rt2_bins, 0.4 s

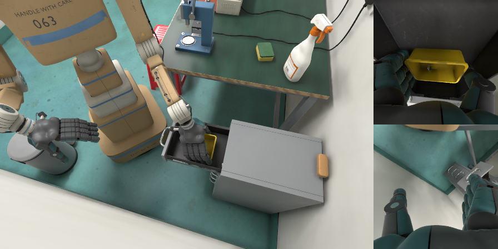R 396 -193 705, 24 41 -88, -5 91 41, 156, tips 0 -96 181, 43 93 184, 14 93 184, -14 93 184, -43 93 184. L 615 299 554, 36 24 -90, -71 70 -10, 134, tips 0 82 180, 43 -78 184, 14 -78 184, -14 -78 184, -43 -78 184. Camera 912 92 1448, -44 19 -88, 48 87 -5

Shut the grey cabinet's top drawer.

0 128 128 128 128 128 128 0 128 128 128 128 128 128 128 128 128 128 128 128 128 128 128 128 128 142 128 128 128 33 128 128 128 128 128 128 128 128 128 128 128 128 128 128 128
